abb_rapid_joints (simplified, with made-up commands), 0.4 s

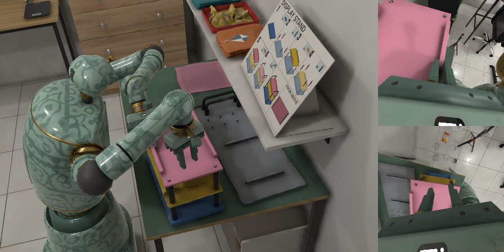R joints 12 129 36 98 -100 131 -137, 460 -375 344, 5 -8 -100, -88 -47 0, 36. L joints 126 2 -73 114 107 -75 57, 364 -182 251, 9 -67 -74, -99 -11 -3, 12. Torso joints 124. Base. Camera 340 -1196 1237, 12 73 -67, 97 -22 -7
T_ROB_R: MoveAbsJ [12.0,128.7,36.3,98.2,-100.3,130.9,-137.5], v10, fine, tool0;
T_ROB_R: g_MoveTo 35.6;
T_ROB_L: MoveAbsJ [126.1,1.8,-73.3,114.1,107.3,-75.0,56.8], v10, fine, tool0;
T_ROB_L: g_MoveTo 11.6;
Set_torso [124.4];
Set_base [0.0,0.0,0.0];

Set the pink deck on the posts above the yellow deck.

T_ROB_L: MoveAbsJ [125.7,2.0,-73.7,114.9,106.1,-74.8,57.2], v10, fine, tool0;
T_ROB_L: g_MoveTo 0.0;
